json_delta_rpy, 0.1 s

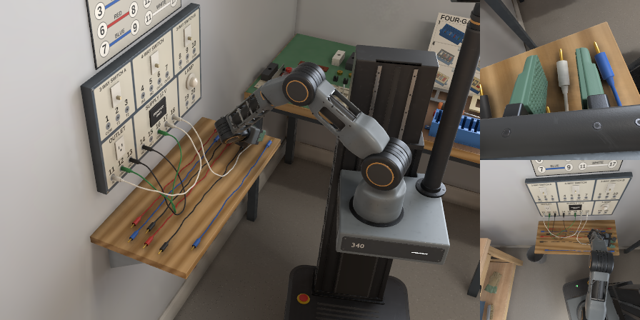R -261 -394 37, -74 41 -54, 48 88 0, 32. Base. Camera 1388 -236 1213, -78 -10 -62, -15 99 3

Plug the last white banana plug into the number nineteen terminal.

{"arm": {"position": {"x": 0.4, "y": -0.4, "z": -4.8}}}
